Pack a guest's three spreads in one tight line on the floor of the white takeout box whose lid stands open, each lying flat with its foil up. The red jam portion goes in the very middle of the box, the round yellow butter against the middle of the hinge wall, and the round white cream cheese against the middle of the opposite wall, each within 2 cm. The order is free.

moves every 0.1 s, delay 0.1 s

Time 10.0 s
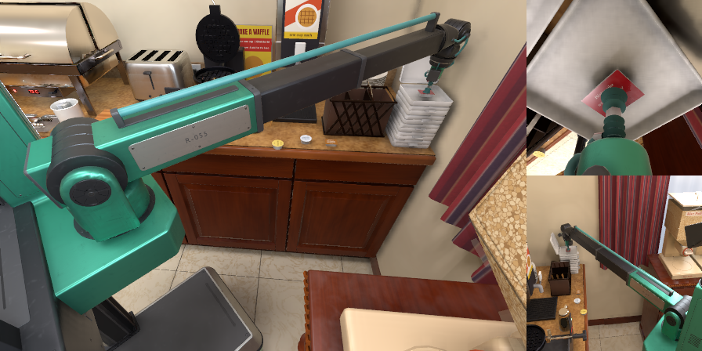C543 R647603469500600501580500441000e625556456

R500501500
hold
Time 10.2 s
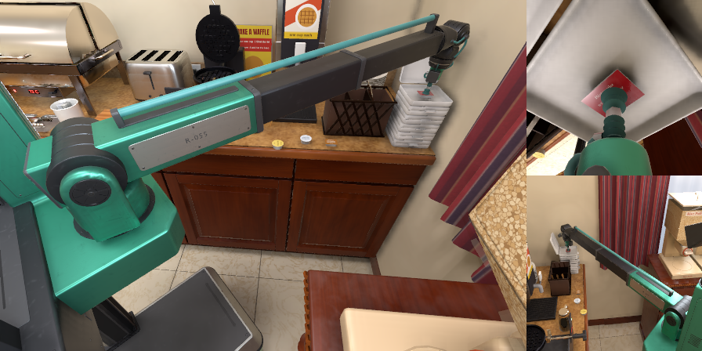C543 R647603469500600501580500441000e625556456

R500501500
R500501500500500500530
hold
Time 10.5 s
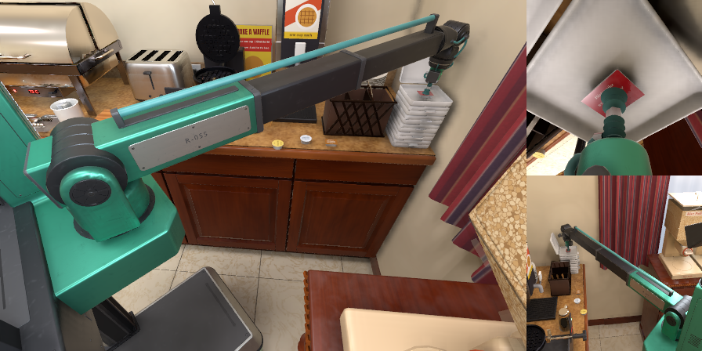C543 R647603469500600501580500441000e625556456

hold
hold
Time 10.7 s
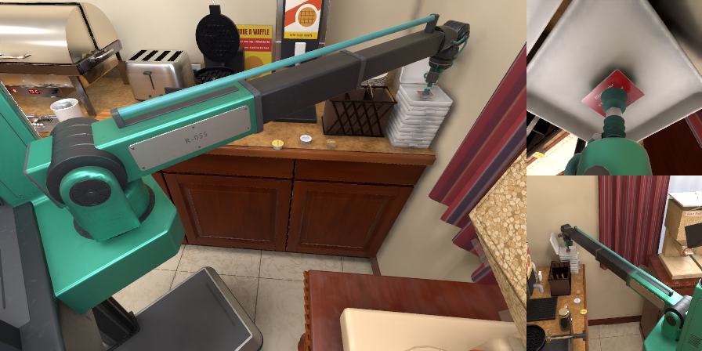C543 R647603469500600501580500441040e625556456

hold
hold
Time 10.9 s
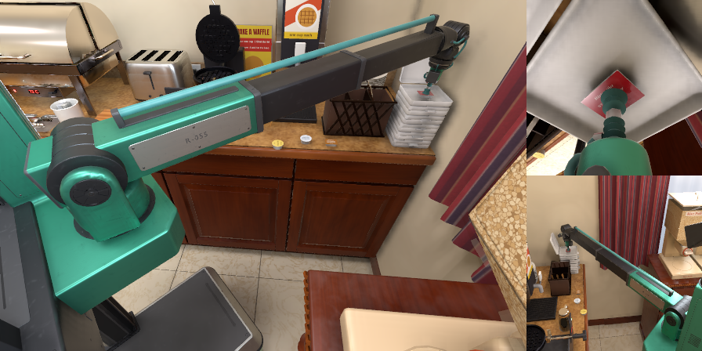C543 R647603469500600501580500441040e625556456

hold
hold
R500489500
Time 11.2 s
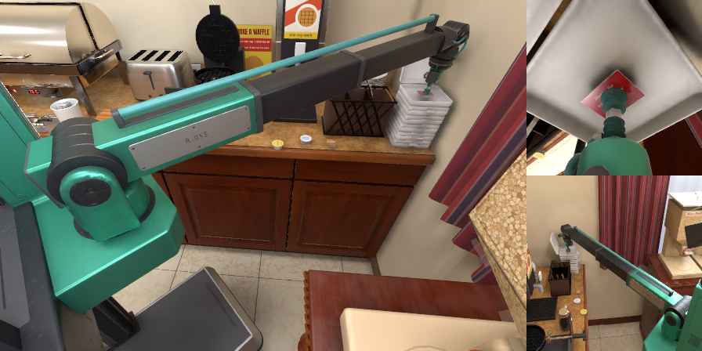C543 R647602469500600501580500441040e625556456

R498477499
R488468494502500496500
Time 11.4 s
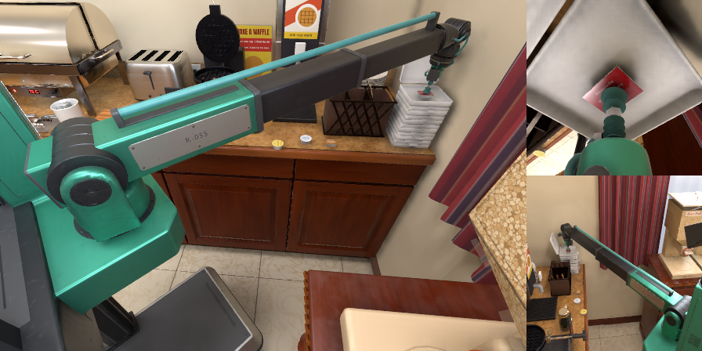C543 R646596468501600501580500441040e625552456

R476467489504499492500
R465475483506498489500
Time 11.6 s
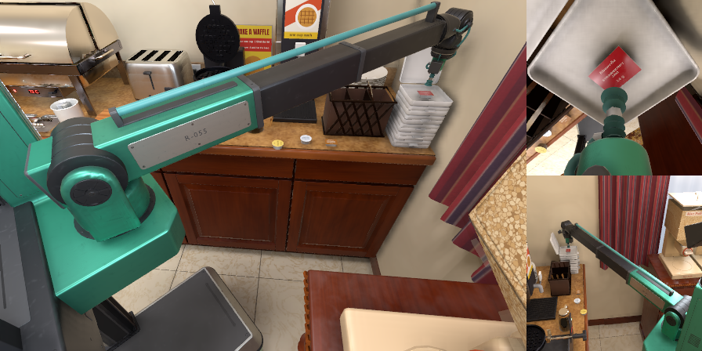C543 R641590466506600504581497441040e617545452

R458486480508497486500
R453494482509497484500
